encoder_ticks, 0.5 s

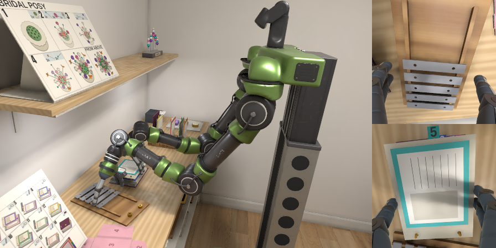R joints -26 25 86 -22 -76 -158, 632 -15 51, 2 -11 -99, -100 0 -2, 126, tips 0 -72 145, 12 72 146, -12 72 147. L joints -10 25 88 -40 -101 -106, 633 199 56, 7 -2 -100, 26 96 0, 126, tips 0 79 144, 12 -78 145, -12 -78 144. Torso joints 564. Base. Camera 155 1094 760, 17 -92 -36, -98 -20 6
1753,2336,3028,1798,1183,250,126,0,-72,145,12,72,146,-12,72,147,1940,2332,3048,1590,904,839,126,0,79,144,12,-78,145,-12,-78,144,564,0,0,2048

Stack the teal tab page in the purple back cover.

1753,2324,2996,1793,1224,267,112,0,-64,148,12,67,148,-12,66,149,1939,2320,3008,1592,940,869,126,0,79,143,12,-78,145,-12,-77,144,564,0,0,2048
